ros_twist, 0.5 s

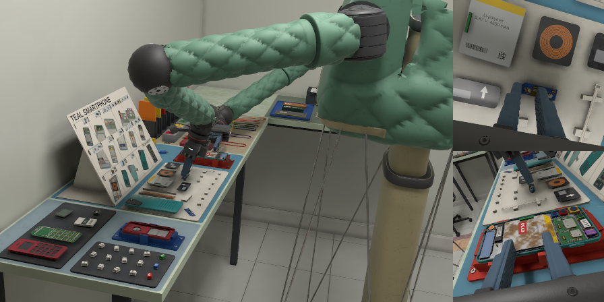R 567 -189 46, -1 95 -33, 100 1 0, 35. L 581 69 38, 27 0 -96, 3 -100 0, 19. Base. Camera 94 1714 723, 20 -92 -33, -97 -23 7

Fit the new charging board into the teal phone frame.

right_twist: {linear: {x: 0.000, y: 0.001, z: 0.000}, angular: {x: 0.00, y: 0.00, z: 0.00}}
right_gripper: {position: 0.035}
left_twist: {linear: {x: -0.067, y: 0.179, z: 0.007}, angular: {x: 0.00, y: 0.03, z: 0.49}}
left_gripper: {position: 0.019}
cmd_vel: {linear: {x: 0.000, y: 0.000}, angular: {z: 0.000}}
